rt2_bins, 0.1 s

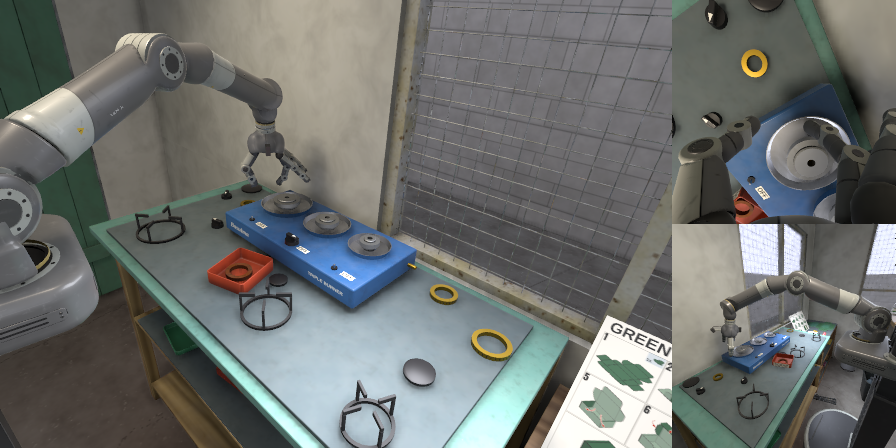R 735 371 1009, 8 13 -99, 90 -43 1, 59, tips 0 -45 176, 30 124 157, 0 37 178, -30 124 157. Base. Camera 125 -688 1515, 57 66 -48, 77 -63 5

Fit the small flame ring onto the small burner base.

0 126 144 123 135 124 138 174 128 126 128 128 128 128 128 125 128 128 128 128 128 128 128
